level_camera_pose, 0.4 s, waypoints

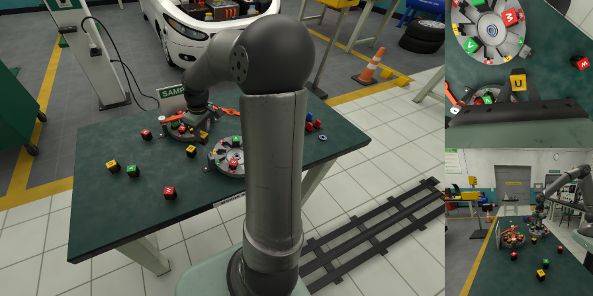R -80 522 520, 0 100 0, -52 0 -85, 29. Camera 671, 0 75 66, 100 0 0
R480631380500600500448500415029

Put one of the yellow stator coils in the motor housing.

R498643382500600500487500401000
